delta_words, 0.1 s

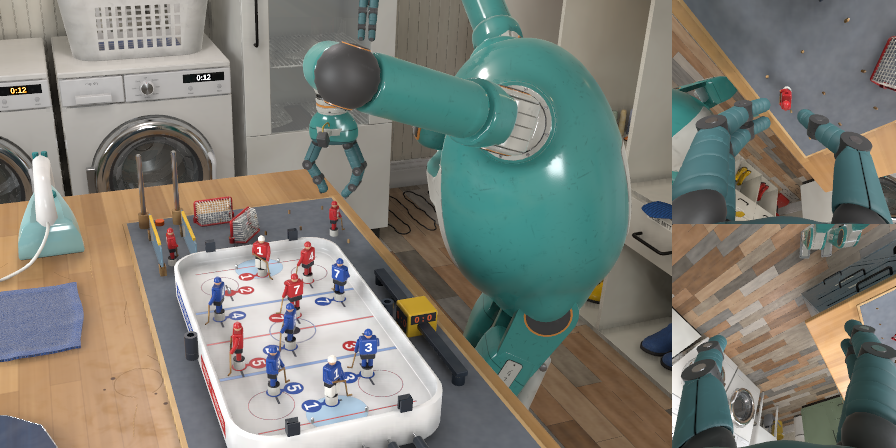R 80 405 1886, -1 100 0, -13 0 -99, 126, tips 0 -75 146, 12 74 147, -12 74 147. L 6 607 1443, 4 100 -1, -95 4 30, 30, tips 0 24 145, 12 -23 147, -12 -23 147. Base. Camera 718, 0 43 90, 100 -1 0

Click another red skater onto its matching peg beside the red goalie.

R right 0 L left 2 down 19 ccw 1 close 2t500500500i500501500m500501500 B500500500
